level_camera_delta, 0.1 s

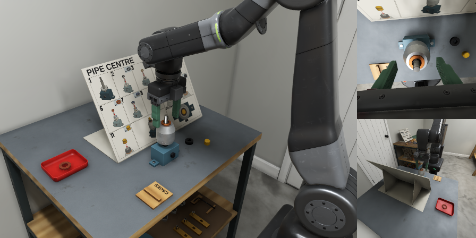R -12 449 755, 0 100 0, 66 0 75, 72. Base. Camera 598, 3 51 86, 100 -5 0

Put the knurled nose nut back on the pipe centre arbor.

R509469508500500500500 B500500500
